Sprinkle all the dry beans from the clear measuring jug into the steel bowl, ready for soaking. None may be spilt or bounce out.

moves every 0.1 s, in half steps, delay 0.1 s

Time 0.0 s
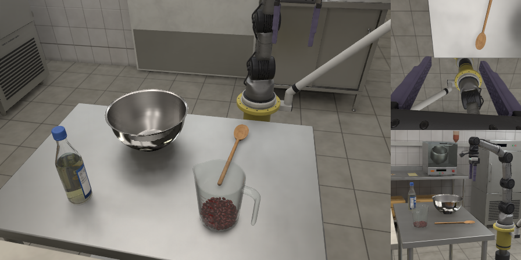C537 R563591459501600499405501530080e561555528

hold
R498508490497500501500
R492520474491502505500
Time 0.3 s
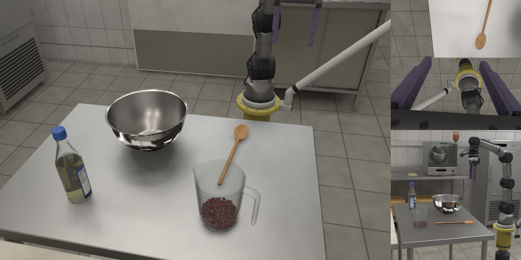C537 R563591459500600499405501530080e561555528

R486534454483504508500
R482548434475506511500
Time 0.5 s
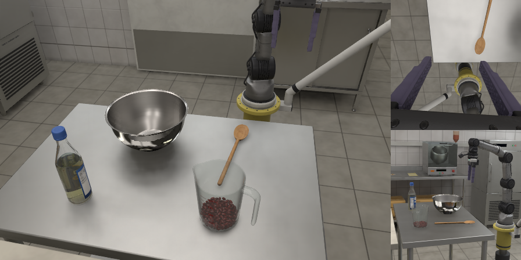C537 R561595454497600492405500532080e561555528

R482558421473506511500
R481560418472506513500
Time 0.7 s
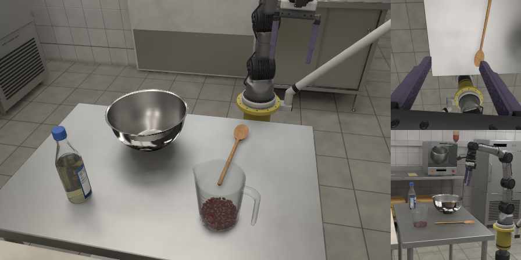C537 R559601445493598482406499534080e561555527

R481560418472506513500
R481558418473506511484
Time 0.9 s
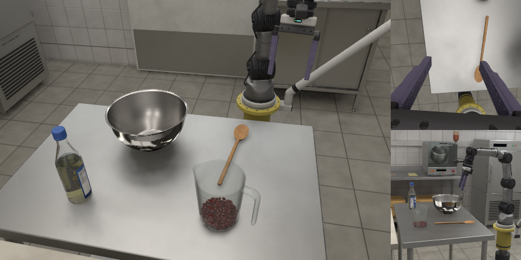C537 R557608436487595473407498536080e561556526

R481558418473506511500
R479558417470506512468
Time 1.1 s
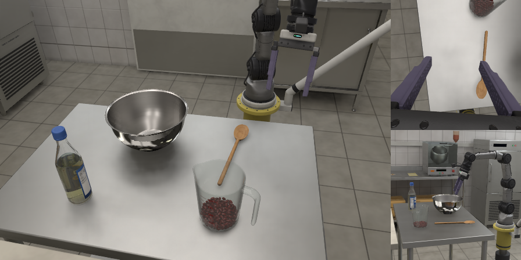C537 R555615427483592464408498539065e561557523

R479558417470506512500
R478558419473506511480
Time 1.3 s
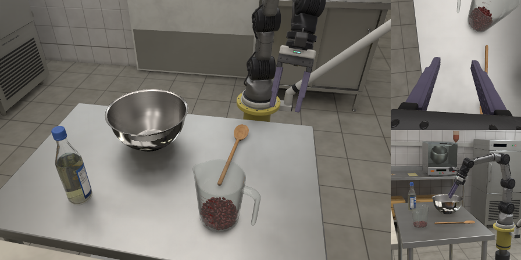C537 R552621418478586455409498541047e562558519

R475558420472506513500
R474558419470506512500
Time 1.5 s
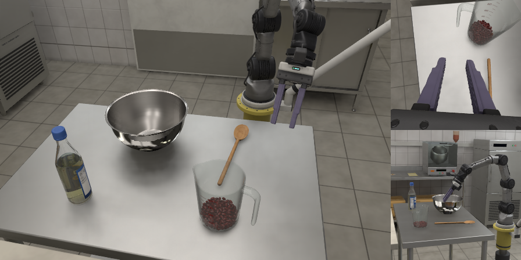C537 R550626412474582449410498543031e562559516

R475554422470506512500
R472550427470506512500
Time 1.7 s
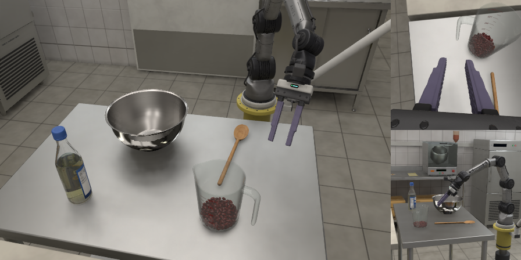C537 R547632403469574441411499545031e562561510

R476540442475504511500
R483528461481504507500
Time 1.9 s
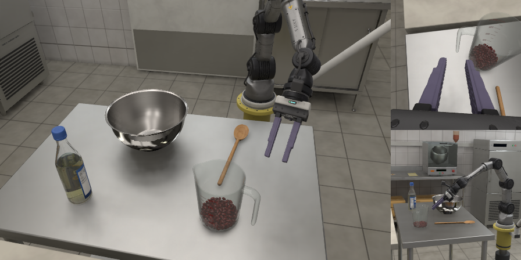C537 R545638395465567434412499547031e563565504

R489514477489502506500
hold
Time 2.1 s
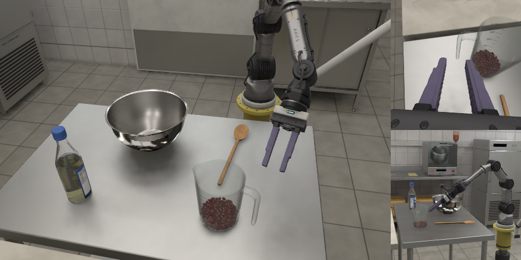C537 R543640392462561431412500548031e563569500

hold
hold
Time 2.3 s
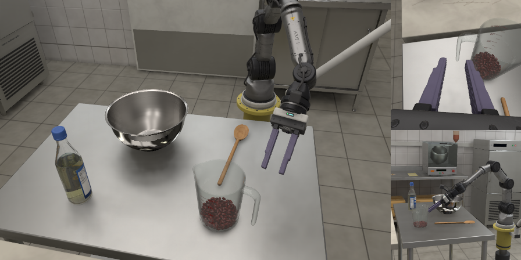C537 R543640391462561431412500548031e563569500

R499502497
R490512489
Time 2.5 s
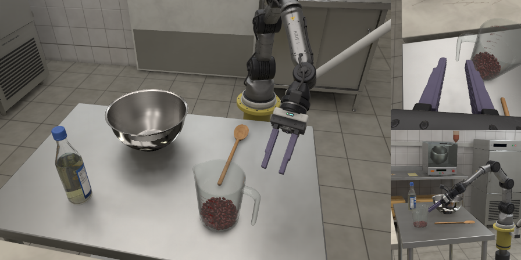C537 R543640391462561430412500548031e563570500

R478524476500502500500
R464542459
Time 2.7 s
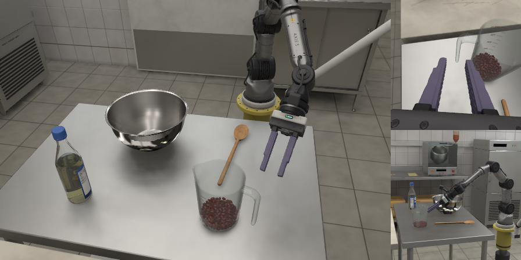C537 R541642390462561431412500548031e562570499

R458552443
R463554443
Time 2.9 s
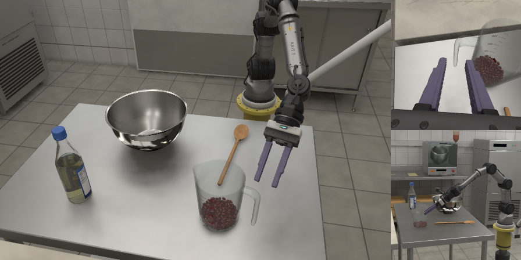C537 R537647384461561431413499549031e561573494

R469546448
R475534460
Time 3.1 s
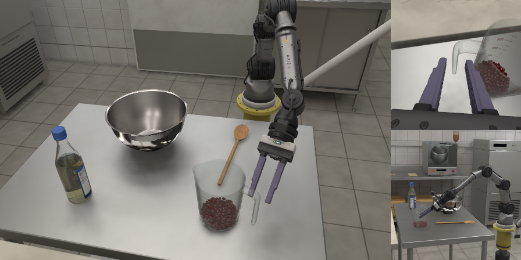C537 R533653378461561431413500549031e559578487

R483524470
R490516480
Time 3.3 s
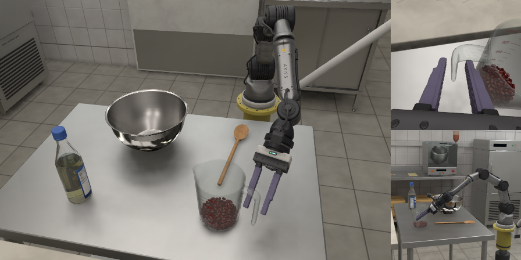C537 R530657373461561431413500549031e558583480

R493512488
R496504494
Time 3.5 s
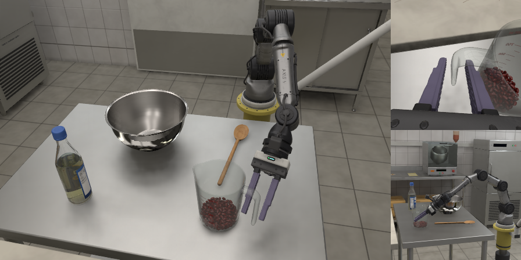C537 R529658372461561431413500549031e557585479

hold
hold
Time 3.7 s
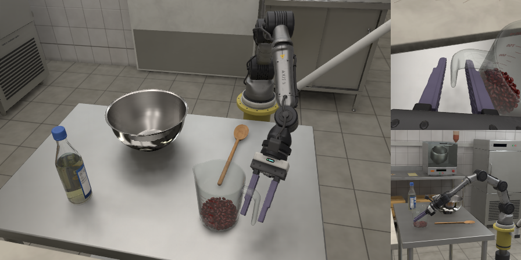C537 R529659371461561431413500549031e557585479

R500500500500502500469
hold
hold
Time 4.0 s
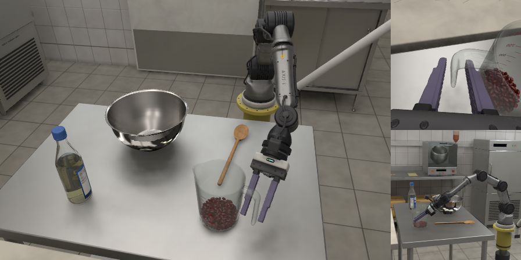C537 R529659372461561431413500549029e557585478

hold
hold
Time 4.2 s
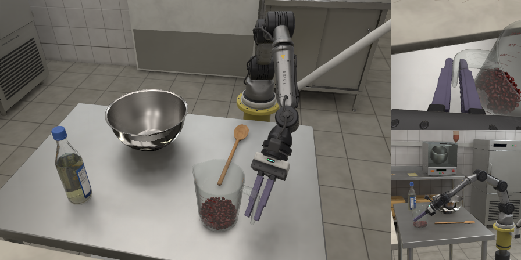C537 R529658371460561431413499550010e557585478

hold
R500498500
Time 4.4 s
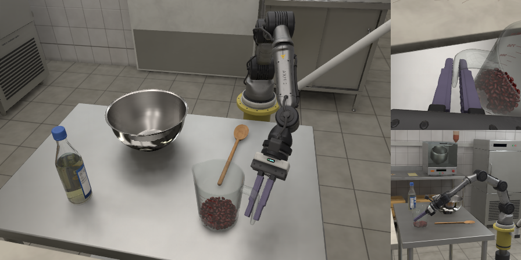C537 R529658372460561431413499550010e557585478

R500482500
R500464500
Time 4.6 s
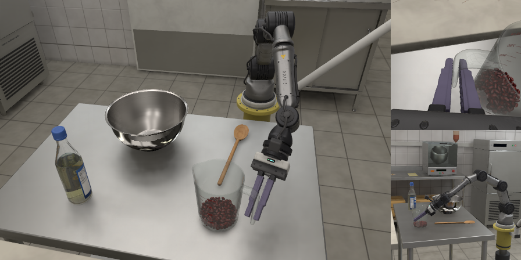C537 R529658372460561431413499550010e557585478

R500446500
R500442500
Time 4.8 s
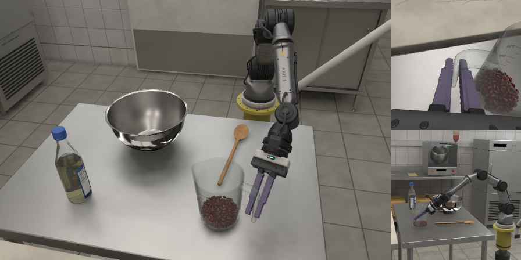C537 R529655372461561431413500550010e557583479

R500462500
R500486500
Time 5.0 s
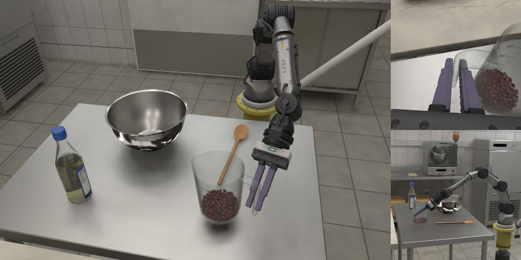C537 R529649372461561431413500550010e557580481

hold
hold
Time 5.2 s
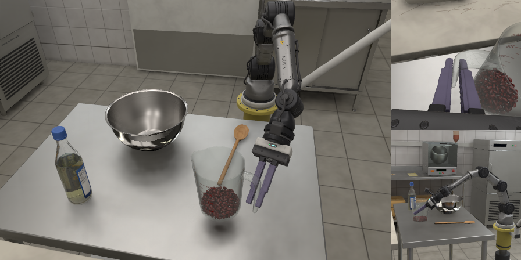C537 R529647372461561431413500550010e557579481

R493488497498508499500
R483478494497516496500
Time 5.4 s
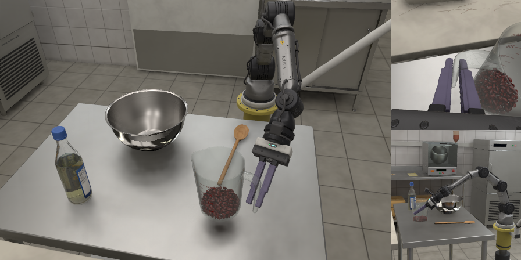C537 R528646371460561432414501552010e557579481

R472468494496526494500
R462462496493532492500
